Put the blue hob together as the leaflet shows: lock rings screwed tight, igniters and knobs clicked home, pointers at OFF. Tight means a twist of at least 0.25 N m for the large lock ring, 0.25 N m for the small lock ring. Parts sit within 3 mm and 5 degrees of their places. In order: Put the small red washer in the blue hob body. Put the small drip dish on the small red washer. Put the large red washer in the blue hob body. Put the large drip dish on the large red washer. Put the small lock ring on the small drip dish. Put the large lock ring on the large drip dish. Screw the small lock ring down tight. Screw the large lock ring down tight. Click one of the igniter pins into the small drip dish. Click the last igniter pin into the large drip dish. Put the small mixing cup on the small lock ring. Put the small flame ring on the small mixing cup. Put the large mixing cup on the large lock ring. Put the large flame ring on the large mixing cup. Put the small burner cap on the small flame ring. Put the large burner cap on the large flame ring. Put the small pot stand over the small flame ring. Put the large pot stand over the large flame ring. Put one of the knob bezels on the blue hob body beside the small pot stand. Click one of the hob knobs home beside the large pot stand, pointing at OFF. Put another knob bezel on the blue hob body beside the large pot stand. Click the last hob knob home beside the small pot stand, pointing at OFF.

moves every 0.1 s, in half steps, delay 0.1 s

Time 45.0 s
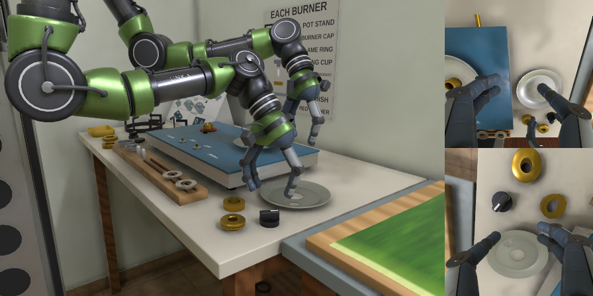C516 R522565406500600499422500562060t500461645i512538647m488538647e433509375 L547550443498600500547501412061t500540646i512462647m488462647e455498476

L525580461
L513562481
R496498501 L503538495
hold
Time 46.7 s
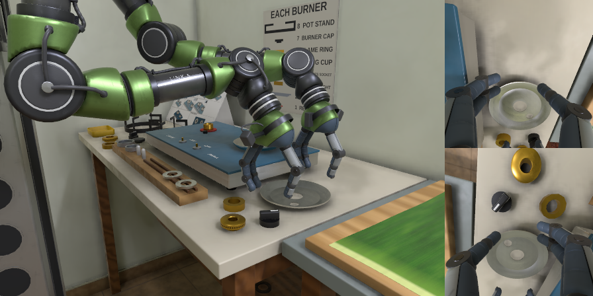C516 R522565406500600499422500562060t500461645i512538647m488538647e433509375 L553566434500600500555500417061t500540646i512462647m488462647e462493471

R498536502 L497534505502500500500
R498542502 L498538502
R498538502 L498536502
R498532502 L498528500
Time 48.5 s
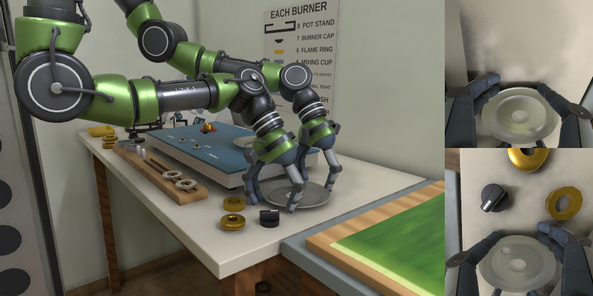C516 R524574407499600500422500563060t500461645i512538647m488539647e436510376 L552574433501600501556500417061t500539646i512462647m488460647e463492470

R504440511 L489442496
R501414516 L486418503
R492398532m500497500 L477404520m500505500
R483396552502498498500t500501500m500496500 L467400543498498502500m500505499
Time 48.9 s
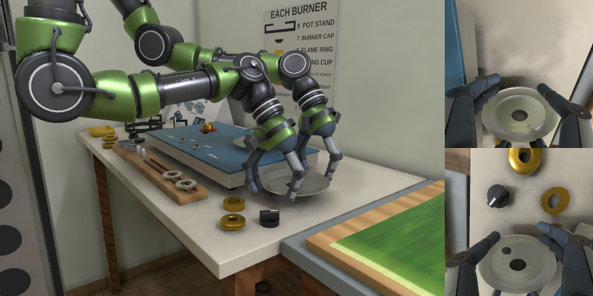C516 R524566408499600499422500563062t500460646i512538647m488541647e436510376 L552565434501600501555500417062t500539646i512462647m488459647e460494471

R473408574502494498500 L456412569498494502500
R468422591502490498500i500499500m500498500 L445428587498490502500m500506499
R465440600502486500500t500505500i500497500m500496500 L439446601498486502500
R464456604502482500500t500508499i500495499m500494499 L434462606498484502500t500500499
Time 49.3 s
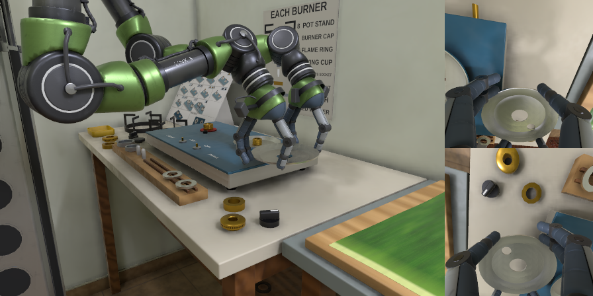C516 R519553418500600499420500560062t500460646i512537647m488541647e438510375 L547552445501600501558500419062t500539646i512462647m488460647e453499476

R464468602502478500500 L432474606498480502500m500506499
R465476600502476500500t500504499i500498500m500495499 L432482606500478502500m500507500
R469484597502474500500t500502500i500501501m500495500 L431488602500474502500t500501500
R471488595504472499500t500501500m500496500 L433492602500472502500m500508500
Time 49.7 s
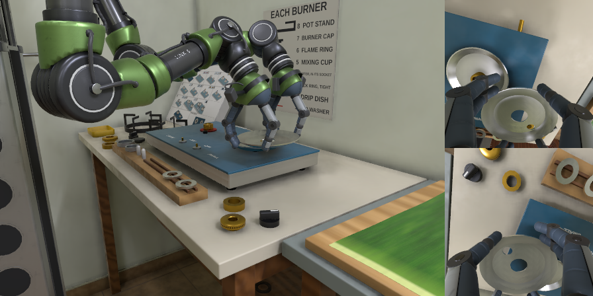C516 R514548432499600499414500552058t500463645i512533646m488542647e444511377 L538548462501600500566499425061t500539645i512462647m488460647e442505482

R473492594504470499500t500501500i500502500 L433496600498470502500m500508499
R475492594504468499500t500501500m500497500 L434496597498470502500m500508499
R474494592502468500500t500499500 L434498595498470502500t500501501m500509499
R476494592502468500500i500501500 L434498593500468502500
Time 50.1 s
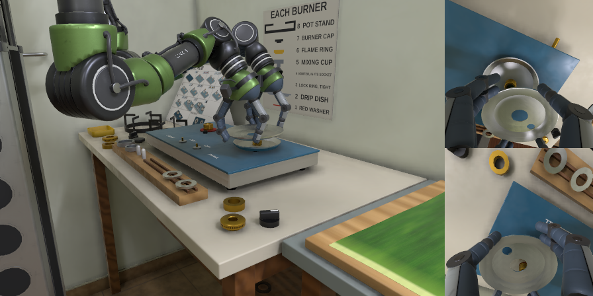C516 R509548445499600499408500538060t500462645i512535646m488542647e448511381 L529547478501600500577500436062t500540645i512462647m488460647e431508486

R476494590504466499500t500501500 L433500592500468502500t500500501
R478494591504466499500t500504500i500499500m500495500 L433500590500468502500m500509499
R478496591504466499500t500506499i500497500m500494499 L435500587498468502500
R478496593504466499500t500506499 L435500587498468502500
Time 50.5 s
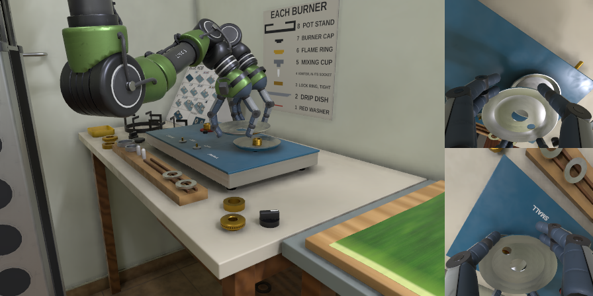C516 R506548458499600499403500522060t500461646i512535646m488542647e451511386 L519547494501600501586500449062t500540646i512462647m488461647e422510488

R477496594504466499500t500504500i500499500 L435500587498468500500
R477494596504468499500t500502500m500496500 L435500587500468500500t500499499
R475494598504468499500i500502500 L435500587500468500500m500510499
R474494600504468499500t500501500m500497500 L435500587500468502500
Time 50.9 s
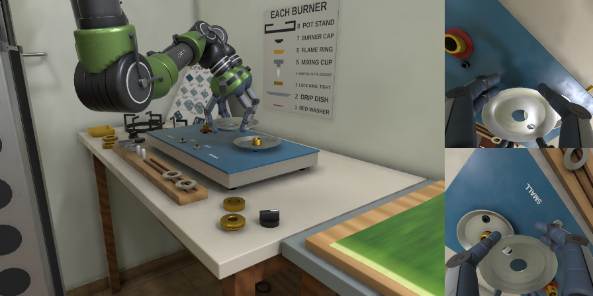C516 R502548471499600499400500506059t500461645i512534646m488542647e454511393 L510547508501600501593500464062t500540646i512462647m488461647e414511488

R472494603504468499500i500502500 L435498589498470502500
R470494605504470499500t500501500m500497500 L435500589498472502500
R467494610504472499500 L433498592498474500500
R466494612504474499500t500504500i500499500m500495500 L434500593500474500500m500511499
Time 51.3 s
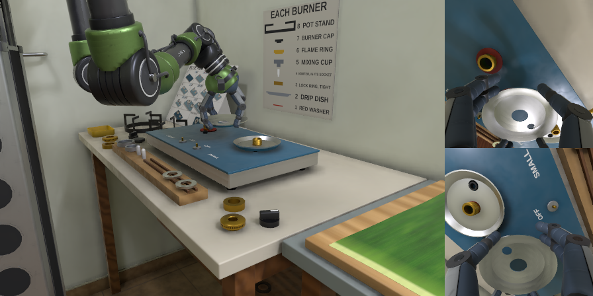C516 R498548485500600499400500491061t500461646i512535646m488542647e456509402 L500547523500600500598500479061t500540645i512462647m488461647e410511487

R460494617504478499500t500505499i500498500 L434500597500478500500
R457496618504480501500m500494499 L437502599500480500500
R457504612504484501500t500503499i500499500m500495499 L442510592
R459514599t500502500i500501500m500496500 L450518580498490500500
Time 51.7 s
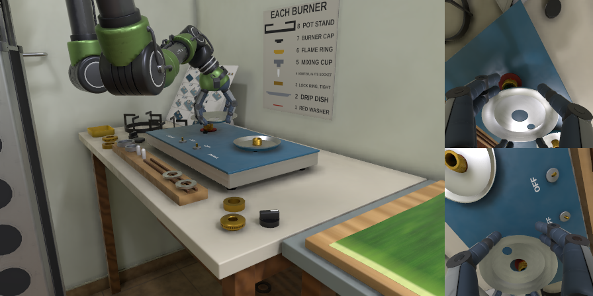C516 R493548502500600499402500480059t500462645i512534646m488542647e457506414 L491547540500600501599500490062t500540645i512462647m488461647e408511487

R469520575t500501500m500497500 L465526555
R478522549i500502500 L479526530m500511499
R487514527t500501500 L490520510
Lt500499501
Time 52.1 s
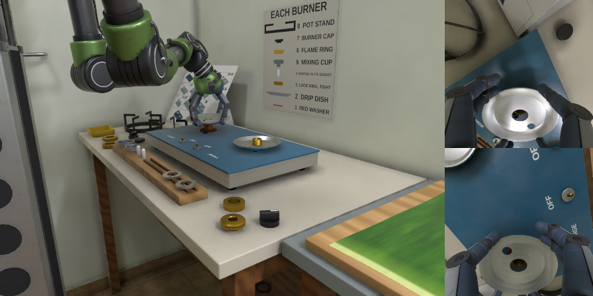C516 R489552512500600499403499477061t500461645i512535646m488542647e457503423 L485551550500600500600500493062t500540645i512462647m488461647e410511489

Rt500503500i500499500m500495500
R496496509t500505500i500498500m500494500 Lm500511498
Lt500498500
hold
Rt500503500m500496500
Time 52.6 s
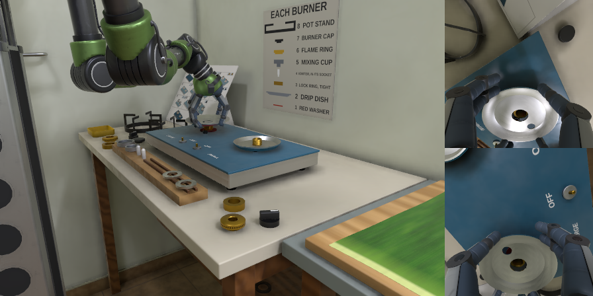C516 R488553513500600499403499477059t500462646i512534646m488542647e457502424 L485552551500600501600500493062t500540646i512462647m488461646e410511489

Rt500502500i500501500
Rt500501499m500497499 L500500488t500498499m500512499
Ri500502500
Rt500501500
Rt500502500i500501500
R497494507t500504500i500499500m500495500 Lt500498500
R499494506t500506500i500497500m500494500 L502500487
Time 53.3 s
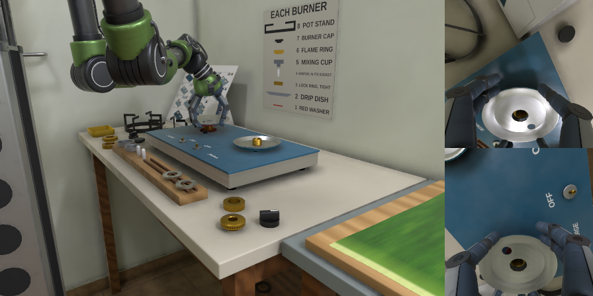C516 R488553513500600499403500477061t500461645i512536646m488542646e457502424 L485552551500600501600500493061t500540645i512462647m488461647e410511489

R501494504 L504500487
R501498504t500504500i500499500m500495500 L504504487t500497500
R499504506t500502500i500501500m500495500 L504508487
R497508507i500502500m500496500 L502512487
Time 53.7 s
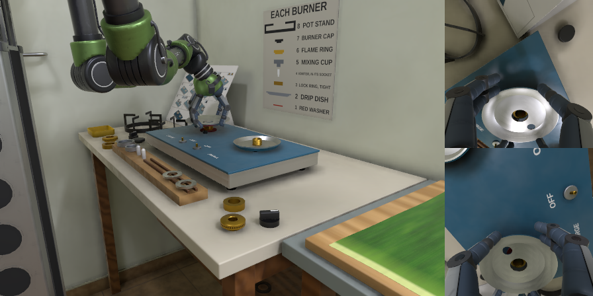C516 R489553513500600499403500477059t500462646i512534646m488542647e457502424 L485552551500600501600500493061t500540645i512462647m488461647e410511489

R497510507t500501500 L500514488m500512498
R497508507i500502500m500497500 L500514488t500498500
R497508507t500501500 L500514488
R497508507 L500514490
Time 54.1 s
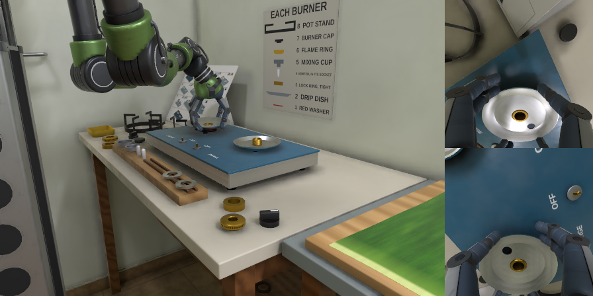C516 R489555512500600499403499477061t500461646i512535646m488542647e457502424 L485554550500600501600500493061t500540645i512462647m488461647e410511488

R497508507t500503499i500499500m500496499 L500514490
R497506507t500504499m500495500 L500510490
Rt500505499i500498500m500494500
Rt500504500m500495500
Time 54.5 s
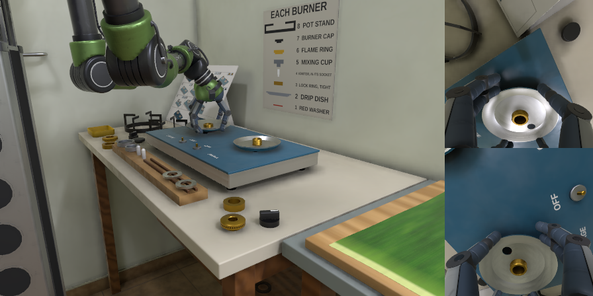C516 R489557512500600499403499477060t500461645i512535646m488542647e457502424 L485556550500600501600500493061t500540646i512462647m488462646e409511488

Rt500502500i500499500m500496500
Ri500501500
Rt500501500m500497500
Ri500502500
R497494505 L501500492
R498494500 L499500496
R497494496502498500500t500503500i500499500m500496500 L500500500
R499496492t500504500i500498500m500495500 L499500504m500511499
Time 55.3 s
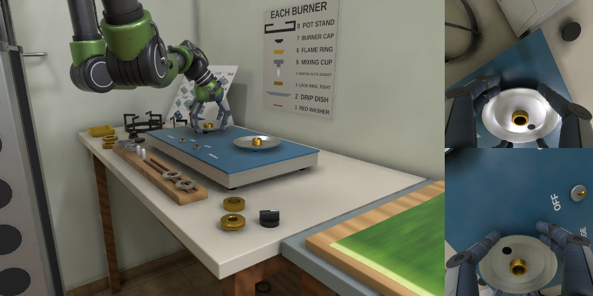C516 R489557512500600499403499477061t500461646i512536646m488542647e457503423 L485557551500600500600500493061t500540646i512462647m488462646e410511488

R499496492 L499498504
R499498492i500498500m500496500 L499498504
Rt500501500i500501500 Lt500500499m500506499
R499498494i500502500 L500498500t500501500m500503500
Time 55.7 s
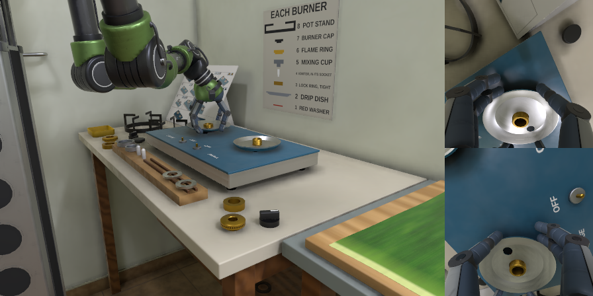C516 R489557511500600500403500476055t500464646i512534646m488537647e457503422 L485557552500600500600500493055t500538645i512462647m488469646e410511489

Rt500499500 Lt500502500m500501500
Rt500497500i500503500m500501500 Lm500498500
Lm500497500
Lm500496500
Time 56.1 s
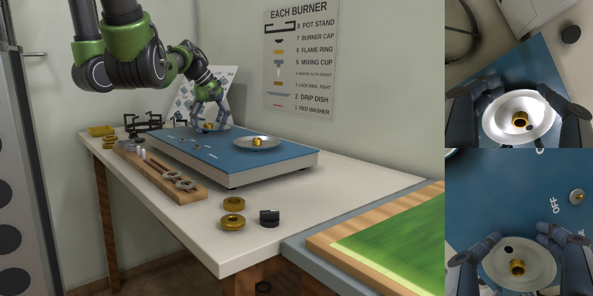C516 R489557511500600500403500476057t500462646i512537646m488537647e457503422 L485557552500600500600500493057t500539645i512462647m488468646e410511489

Lm500496500
Lm500495500
hold
hold
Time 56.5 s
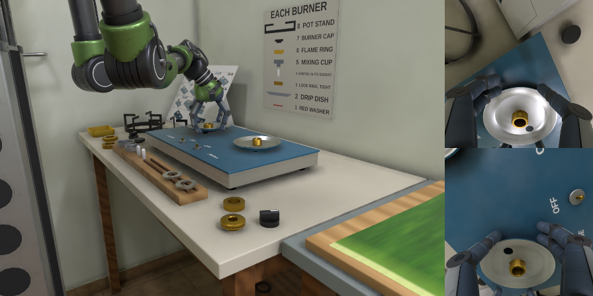C516 R489557511500600500403500476059t500461646i512537646m488538647e456503422 L485557552500600500600500493060t500539645i512462647m488464646e410511489

hold
hold
R500478498
R500452498t500504500i500496500m500496500 L500496498
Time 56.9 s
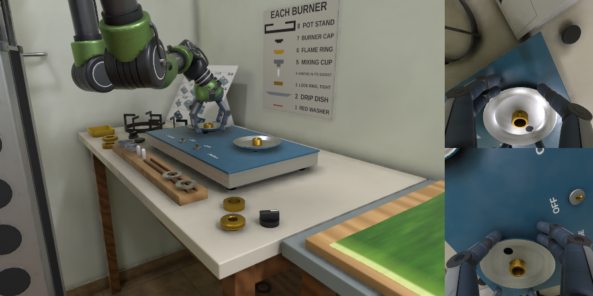C516 R489557511500600500403500476059t500461646i512537646m488538647e456503422 L485557552500600500600500493060t500539645i512462647m488462646e410511489

R500418498t500503500i500498500m500498500 L500482498
R498400490t500506499i500495500m500495499 L499466496t500504500i500496500m500495500
R502412457500506500500t500501500i500499500m500499500 L499462484t500513500i500488500m500487500
R505440416500514500500t500504500i500497500m500496500 L500466467500498500500t500520500i500480500m500480500
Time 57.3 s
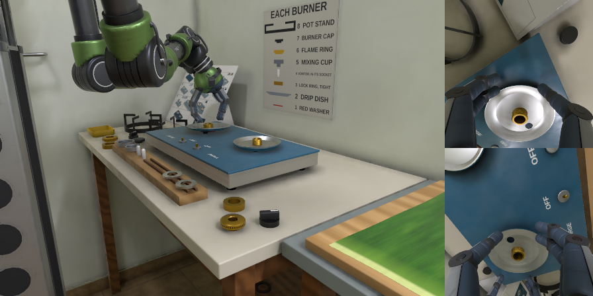C516 R489545511500600500403500476051t500466645i512534646m488534646e457503422 L485554552500600500600500493065t500542645i512460647m488460646e410511489

R509470380500530500500t500500501i500500501m500500501 L501478439500494500500t500525500i500475500m500476500
R509486360500546500500i500499500m500499500 L503488414500488500500t500522500i500478499m500478500
R511494358500562500500t500499500 L504496402500486500500t500526494i500474493m500473494
R511498362500574500500 L503502406500488500500t500524489i500475489m500475489
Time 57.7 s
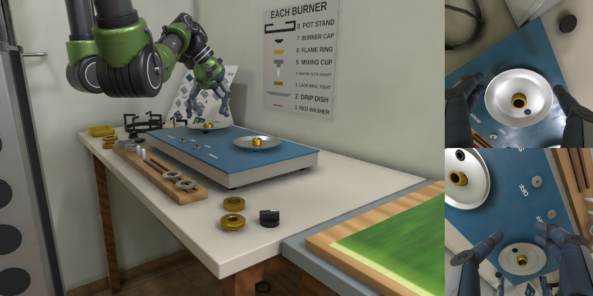C516 R490540494500600501400500492050t500466646i512533647m488533647e456507412 L486551543500600500600500497122t500571646i512431647m488431646e407511486

R518498375502584498500 L503508426500492500500t500517490
R527498389507590495500 L501514451i500490494
R547496412521592490500 L501512473
R567494435534592484500
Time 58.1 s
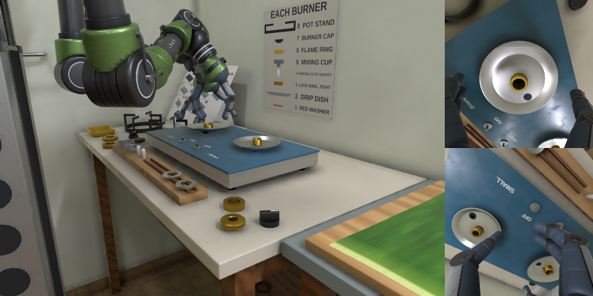C516 R493540475502600503406500535049t500466646i512533647m488532647e454510401 L486552532500600500600500501126t500591635i512410637m488410636e401511481

R582494448541590482500 L499502494
R587492456548588483500
R585494456551590489500
R583494456554590494500
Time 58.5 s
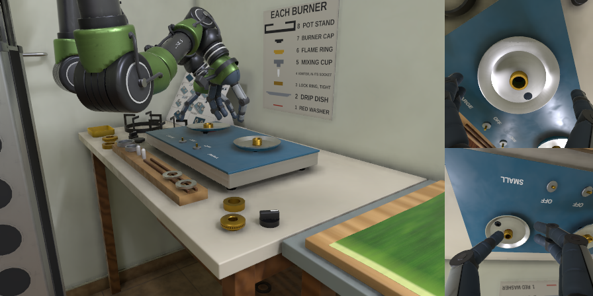C516 R506539467516596522433494574049t500466646i512533647m488532647e453511393 L487553531500600500600500502126t500592635i512409636m488410636e400511481

R577496455557592500500
R571498454558594504500
R560498452559594510500
R554496451559596514500
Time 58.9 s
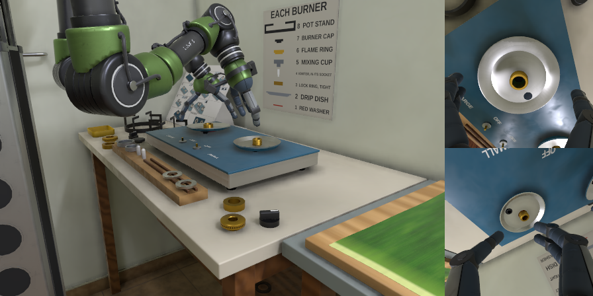C516 R519538461531587538475468592049t500466646i512533647m488532647e452511388 L487553531500600500600500502126t500592635i512409636m488410636e400511481

R546496449558598518500
R539496446557598522500
R532498439554600527500
R525498436550600529500
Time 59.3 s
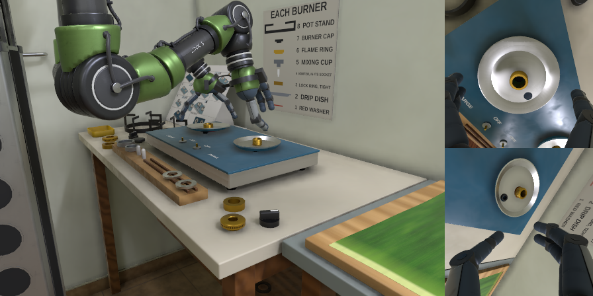C516 R526538454545577545525441577049t500466646i512533647m488532647e449511384 L487553531500600500600500502126t500592635i512409636m488410636e400511481

R520498429547598532500
R515500424545596534500
R510500419541596535500
R505502414537594536500
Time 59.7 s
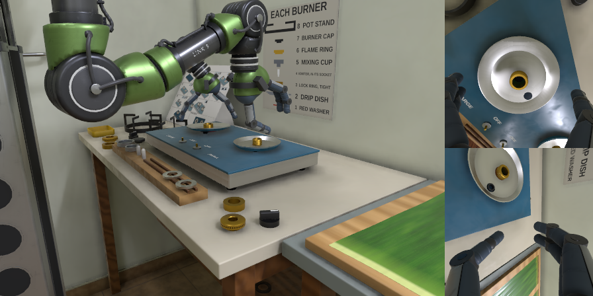C516 R530538443554575538567434535049t500466646i512533647m488532647e445511381 L487553531500600500600500502126t500592635i512409636m488410636e400511481

R501500408533592537500
R498502403531590537500
R495500397527588536500
R492500392524586532500
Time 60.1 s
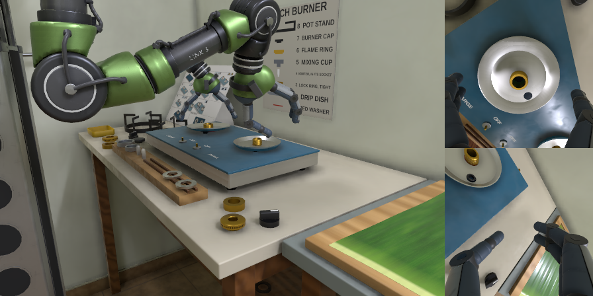C516 R531538428554580526584448486049t500466646i512533647m488532647e440511380 L487553531500600500600500502126t500592635i512409636m488410636e400511481

R490500388522584531500
R487500384520584529500
R485502383519582527500
R482502379517582525500
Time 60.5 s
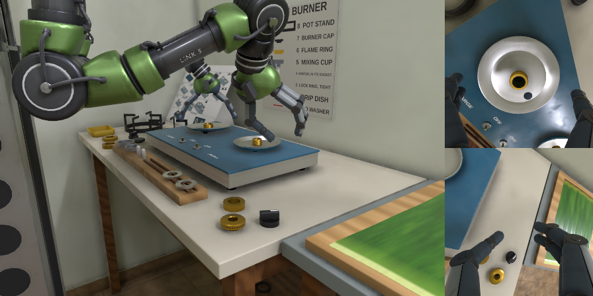C516 R529538408547587511573468439049t500466646i512533647m488532647e433510382 L487553531500600500600500502126t500592635i512409636m488410636e400511481

R478500378516582523500
R474500379516582523500
R470500379516580521500
R468500380514580522500
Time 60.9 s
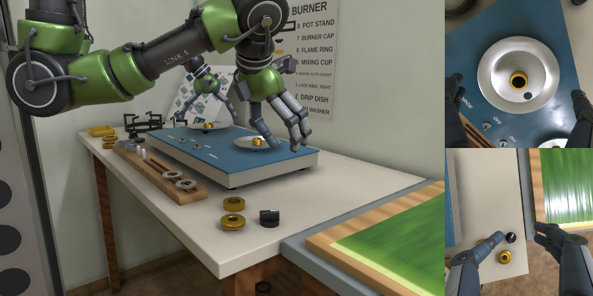C516 R526539392539592501547481414049t500466646i512533647m488532647e431509386 L487553531500600500600500502126t500592635i512409636m488410636e400511481

R462502381514580520500
R460502381514580520500
R454506384514580520500
R453506387514578520500
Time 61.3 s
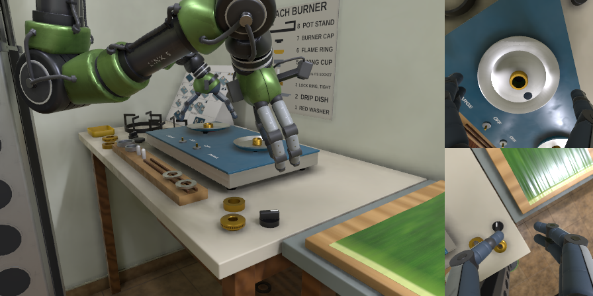C516 R520539373528596495508492401049t500466646i512533647m488532647e431509392 L487553531500600500600500502126t500592635i512409636m488410636e400511481

R451510389513576518500
R453510399511570518500
R464510427508552513500
R478506457
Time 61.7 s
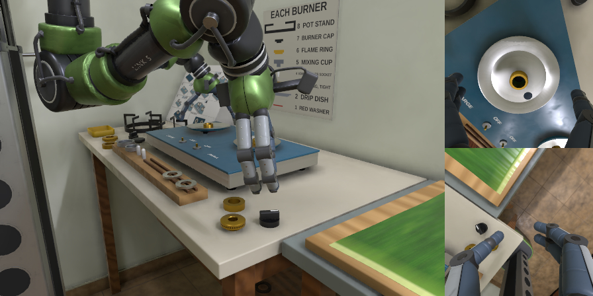C516 R513541356516599494469499405049t500466646i512533647m488532647e435509396 L487553531500600500600500502126t500592635i512409636m488410636e400511481

R490502481
hold
hold
hold
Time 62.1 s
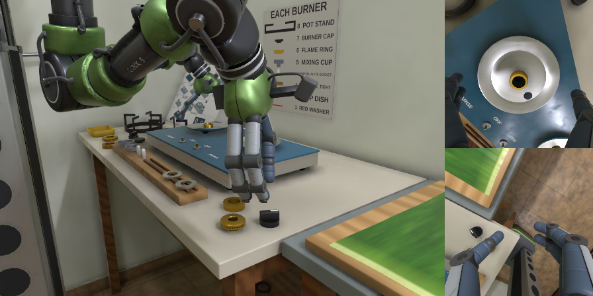C516 R511541353513599494460499408049t500466646i512533647m488532647e437510397 L487553531500600500600500502126t500592635i512409636m488410636e400511481

hold
hold
hold
R500500498 L500500498
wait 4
R485506472503516506500
R474512446508532511500
R468520427510542512500
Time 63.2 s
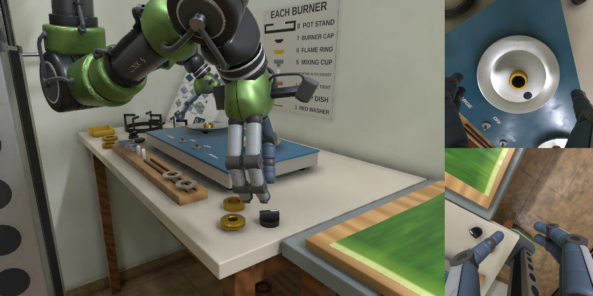C516 R511542352512599494459499409049t500466646i512533647m488532647e437510396 L487553531500600500600500502126t500592635i512409636m488410636e400511481

R469526422511542514500
R473532422508538513500
R477540421508532511500
R484558415506528509500
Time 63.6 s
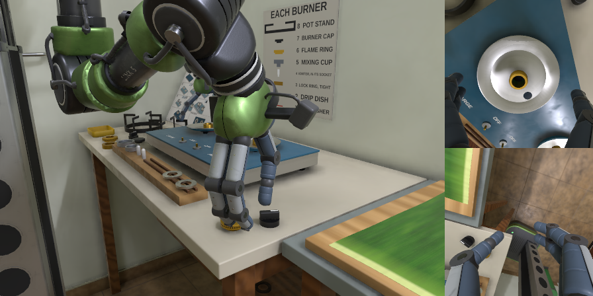C516 R507545341504600498441501420049t500466646i512533647m488532647e442511394 L487553531500600500600500502126t500592635i512409636m488410636e400511481

R492578410503522508500
R496592421503516504500
R499596439
R499582464
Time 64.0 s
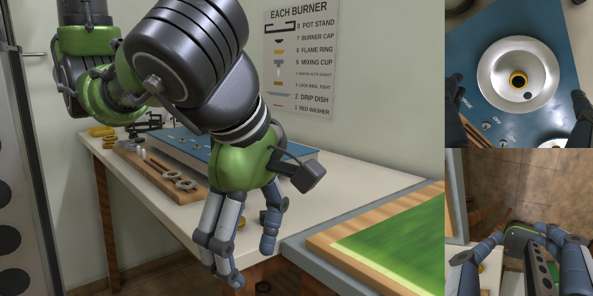C516 R505556328500600501430500428049t500466646i512533647m488532647e448511387 L487553531500600500600500502126t500592635i512409636m488410636e400511481

R499562482
R499536492
R497518496498500500500
R498506498
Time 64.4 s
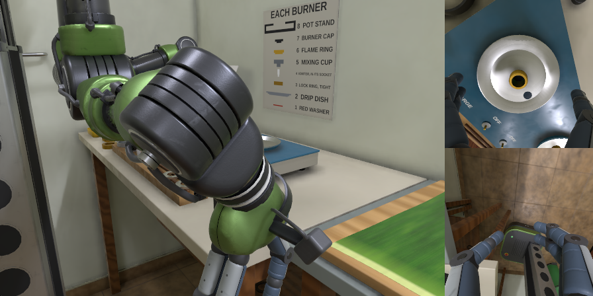C516 R505567323500600501429501429049t500466646i512533647m488532647e450511385 L487553531500600500600500502126t500592635i512409636m488410636e400511481

hold
hold
hold
hold
L496516503
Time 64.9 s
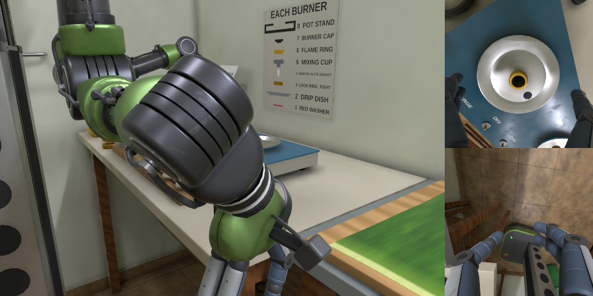C516 R505568323500600500429500429049t500466646i512533647m488532647e450511385 L487553531500600500600500502126t500592635i512409636m488410636e400511481

L497532505
L497542505
L496542503t500496503i500506504m500504503
Lt500495504m500505504
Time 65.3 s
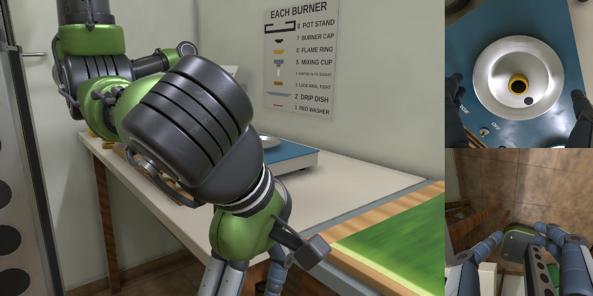C516 R505568323500600500429500429049t500466646i512533647m488532647e450511385 L487558531500600500600500501126t500592635i512410636m488410636e400511481

L498516500i500506504
R498498500 L498506500t500495504i500505504m500505504
Lt500494504i500505504m500506504
Lt500498501i500506504m500506504
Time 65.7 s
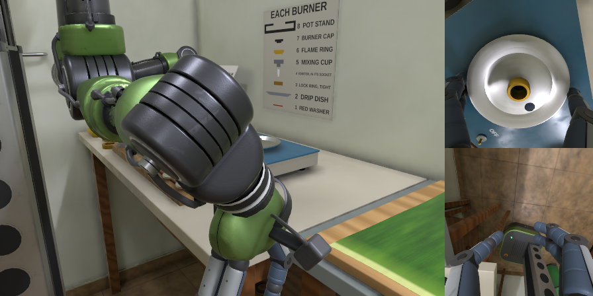C516 R505568323500600500429500429049t500466646i512533647m488532647e450511385 L487560531500600500600500501126t500586639i512416641m488415640e400511480

Lt500496502i500504501m500503501
Lt500492504i500505502m500504502
L498500500500502500500t500490505i500505502m500505502
L500500500500518500500
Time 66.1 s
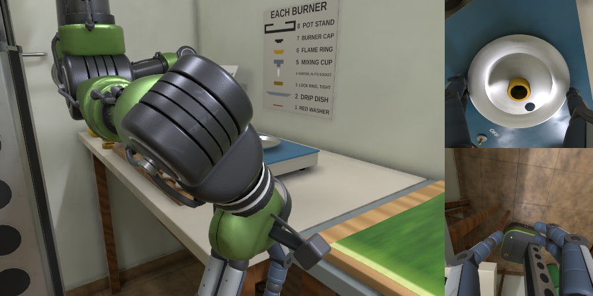C516 R505568323500600500429500429049t500466646i512533647m488532647e449511385 L487560531500600500600500501126t500585640i512417642m488417641e400511480

L498502500500538500500i500506503
L498502500500560500500
L498502500500576500500
L498502500500586500500
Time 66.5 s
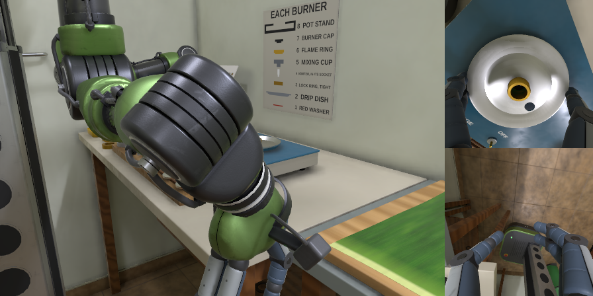C516 R505568323500600500429500429049t500466646i512533647m488532647e449511385 L487560531500600500598500482126t500584640i512417641m488416641e401511481

L498502500498590498500
L500502498498584498500
L498500498498574500500
L498502498500552500500
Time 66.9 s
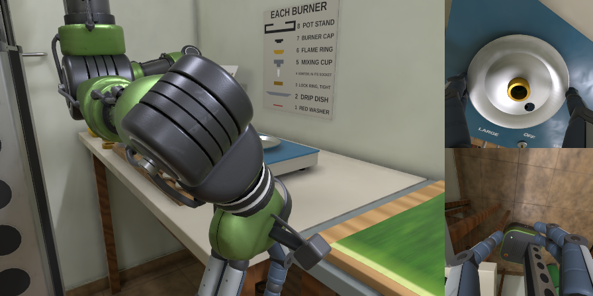C516 R505568323500600500429500429049t500466646i512533647m488532647e449511385 L487560531500600500580500441126t500584640i512417641m488416641e406511485

hold
hold
hold
hold
